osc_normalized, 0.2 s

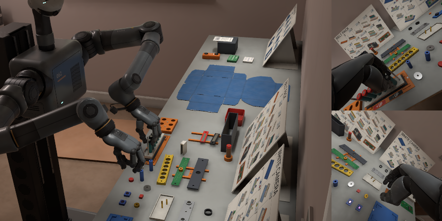R 515 -339 1011, 1 0 -100, 100 5 1, 24, tips 17 27 123, 25 67 125, 6 67 124, -13 40 67. L 466 -43 917, 4 -4 -100, -100 -4 -4, 12, tips 17 -31 124, 25 -63 126, 6 -57 125, -14 -43 57. Base. Camera 983 -1344 1789, -29 83 -47, 95 31 -3

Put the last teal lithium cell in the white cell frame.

[0.000, 0.000, 0.000, 0.000, 0.000, 0.000, 0.49, 0.000, 0.000, 0.000, 0.000, 0.000, 0.000, 0.000, 0.000, 0.000, 0.000, 0.000, 0.000, 0.001, -0.001, 0.010, 0.000, 0.000, 0.000, 0.66, 0.001, 0.019, 0.002, 0.001, -0.009, 0.001, 0.000, -0.007, 0.001, 0.000, 0.000, 0.000, 0.000, 0.000, 0.000]
